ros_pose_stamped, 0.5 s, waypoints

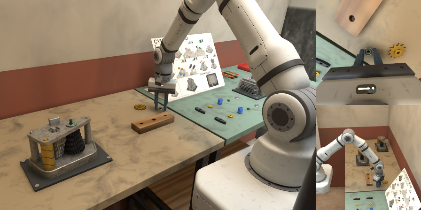R 616 -39 19, 0 0 -100, 66 75 0, 27. Base. Camera -183 575 496, 73 -54 -42, -58 -81 6
pose: {position: {x: 0.6158, y: -0.0390, z: 0.0194}, orientation: {x: -0.353, y: -0.936, z: 0.001, w: 0.002}}
gripper: {position: 0.0267}
base: {forward: 0.0000, left: 0.0000, turn_left: 0.000}

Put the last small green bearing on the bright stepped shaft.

pose: {position: {x: 0.5991, y: 0.0155, z: 0.0595}, orientation: {x: -0.353, y: -0.936, z: 0.000, w: 0.002}}
gripper: {position: 0.0173}
